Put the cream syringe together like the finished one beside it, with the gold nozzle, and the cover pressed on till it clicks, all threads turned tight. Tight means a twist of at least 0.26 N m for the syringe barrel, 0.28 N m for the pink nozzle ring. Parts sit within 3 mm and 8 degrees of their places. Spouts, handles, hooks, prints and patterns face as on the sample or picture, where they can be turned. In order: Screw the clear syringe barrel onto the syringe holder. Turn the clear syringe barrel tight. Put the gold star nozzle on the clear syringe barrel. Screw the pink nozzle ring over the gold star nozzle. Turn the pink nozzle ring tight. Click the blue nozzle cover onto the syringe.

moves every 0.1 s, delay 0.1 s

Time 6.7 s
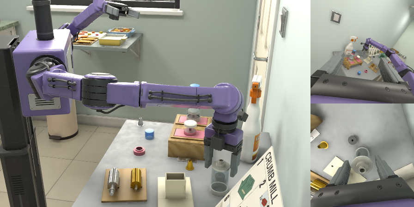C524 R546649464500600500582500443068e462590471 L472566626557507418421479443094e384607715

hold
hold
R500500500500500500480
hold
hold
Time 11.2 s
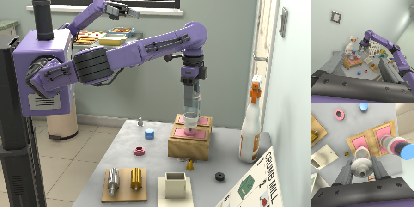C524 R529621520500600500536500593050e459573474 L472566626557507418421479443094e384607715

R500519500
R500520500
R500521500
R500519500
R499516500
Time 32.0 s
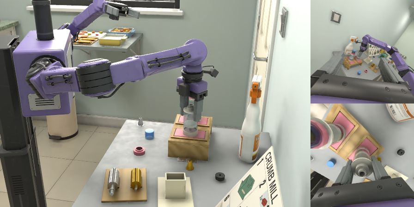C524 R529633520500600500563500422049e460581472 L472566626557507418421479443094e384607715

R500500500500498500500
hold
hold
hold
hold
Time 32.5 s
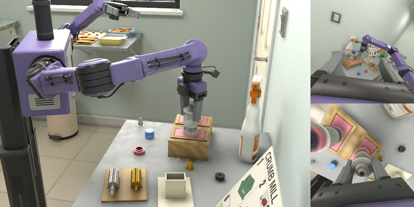C524 R529633519500600500560500420049e460580472 L472566626557507418421479443094e384607715

R500500500500506500500
R500501500500513500500
R500501500500518500500
R500501500500519500500
R500501500500518500500
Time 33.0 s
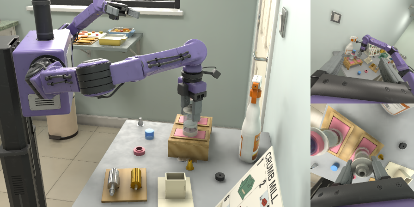C524 R529633519500600500550500414049e460581472 L472566626557507418421479443094e384607715

R500501500500516500500
R500501500500514500500
R500500500500513500500
R500500500500511500500
R500500500500509500500
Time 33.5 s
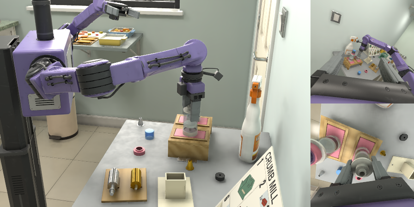C524 R529633520500600500533500405049e460581471 L472566626557507418421479443094e384607715

R500500500500507500500
R500500500500500500500
hold
hold
hold
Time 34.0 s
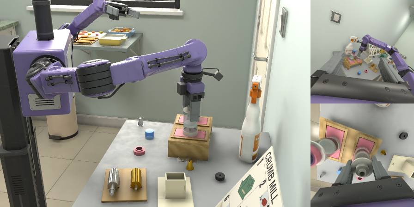C524 R529633520500600500531500405050e460581471 L472566626557507418421479443094e384607715

hold
R500500500500501500522
hold
R500500500500500500500
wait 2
R500496500
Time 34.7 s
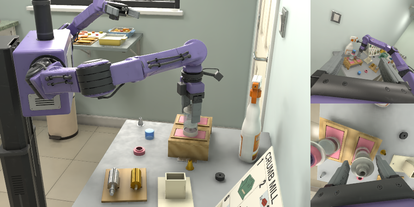C524 R529633519500600500530500405072e460581471 L472566626557507418421479443094e384607715

R500492500
R500482500
R500473500500500500497
R499463497
R499457492501500499497
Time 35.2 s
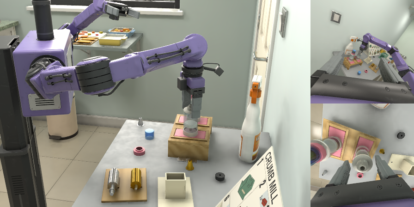C524 R529628519500600500531500405069e460579472 L472566626557507418421479443094e384607715

R498459483501500497500
R498468474502500496493
R497485464503500494500
R497503458504500493493
R497523457504500491500
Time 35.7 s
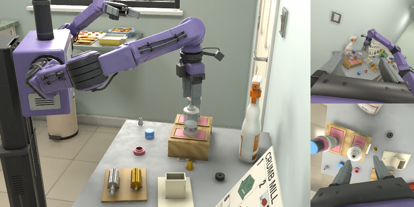C524 R528615511505600503530501405051e455575469 L472566626557507418421479443094e384607715

R498538460504499490494
R499550466504499490500
R499557474503500490500
R500561481503500489500
R501562487502500489500
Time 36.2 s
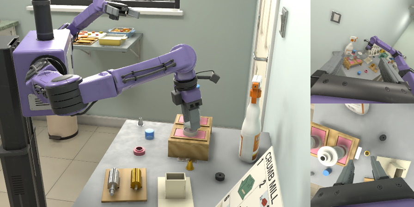C524 R528632497518598508531502405046e444587458 L472566626557507418421479443094e384607715

R501557492502500490500
R501550495502500491500
R500539498502500493500
R500527499501500495500
R500516500
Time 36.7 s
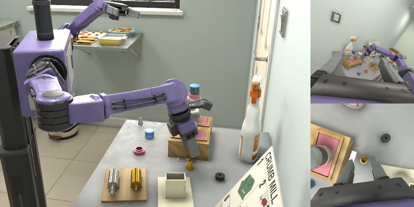C524 R528652494530595511531501405046e436596453 L472566626557507418421479443094e384607715

R500508500
R500503500500500499500
R500501500
hold
hold
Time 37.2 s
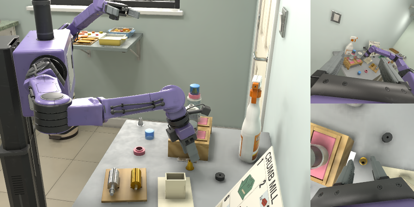C524 R528655494532594511531500405046e435597452 L472566626557507418421479443094e384607715

R500503500500500500497
R500506500500500500493
R500513500
R501519500
R500522500
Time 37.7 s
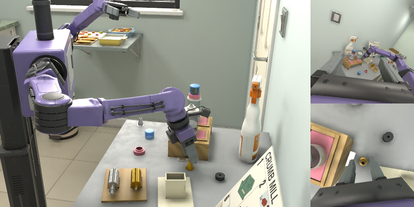C524 R528657494532594511531500405039e435597453 L472566626557507418421479443094e384607715

R500521500
R500515500
R500510500
hold
hold
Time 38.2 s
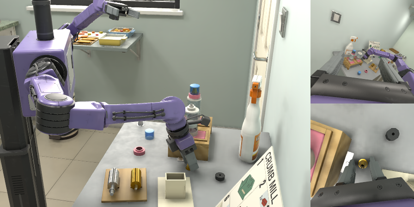C524 R528664494532594511531500405039e436598453 L472566626557507418421479443094e384607715

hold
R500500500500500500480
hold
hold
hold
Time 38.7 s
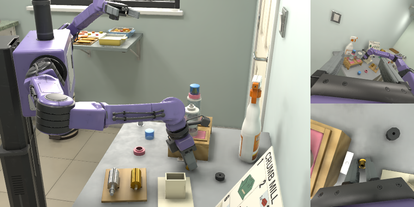C524 R528665494532594511531500405020e436598453 L472566626557507418421479443094e384607715

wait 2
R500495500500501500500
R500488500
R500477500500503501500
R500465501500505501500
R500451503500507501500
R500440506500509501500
